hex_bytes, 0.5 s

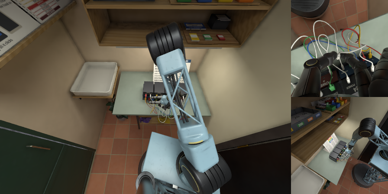R 162 901 487, -24 97 10, -89 -26 37, 4, tips 0 -18 175, 30 125 157, 0 9 179, -30 123 158. Base. Camera 1000, 0 83 55, 100 0 0

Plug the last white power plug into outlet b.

79E7A3794872732740FFF80080080080080080080080080080081E7E9800800800
